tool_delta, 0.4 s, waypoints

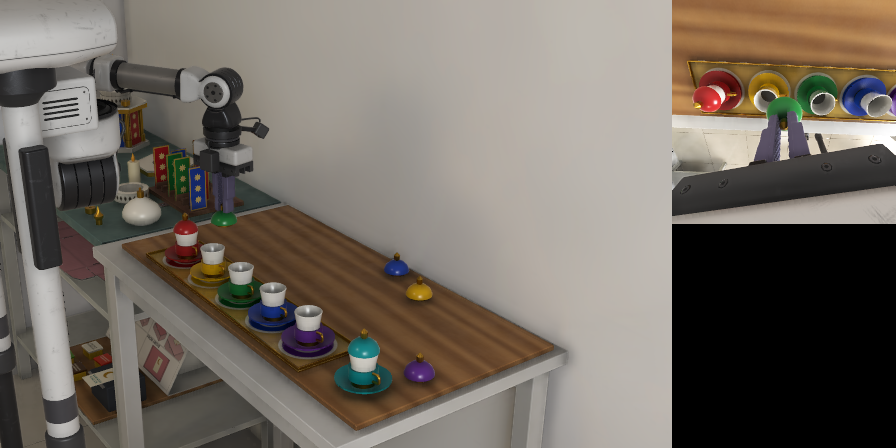R -205 619 1659, -1 100 0, 78 1 -62, 11. Base. Camera 1555, 0 37 93, 100 -1 0

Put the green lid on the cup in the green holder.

R473564536499500501497 B500500500
